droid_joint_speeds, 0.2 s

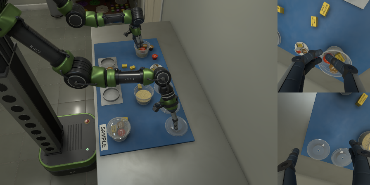R joints 8 28 64 -35 -71 -118, 662 -359 147, 0 0 -100, -43 90 0, 126, tips 0 -75 146, 12 74 147, -12 74 147. L joints -2 24 69 -27 -98 -69, 627 228 128, 17 -18 -97, -32 92 -23, 7, tips 0 13 145, 12 -11 147, -12 -12 147. Torso joints 821. Base. Camera 425 -848 985, 12 61 -78, 98 -17 2

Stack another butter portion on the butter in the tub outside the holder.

[0.00, 0.00, 0.00, 0.00, 0.00, 0.00, 0.00, 0.000, 0.000, 0.000, 0.000, 0.000, 0.000, 0.000, 0.000, 0.000, -0.17, -0.28, 0.33, -0.08, 0.54, -0.86, 0.94, 0.000, 0.000, 0.000, 0.000, 0.000, 0.000, 0.000, 0.000, 0.000, 0.000, 0.000, 0.000, 0.00]
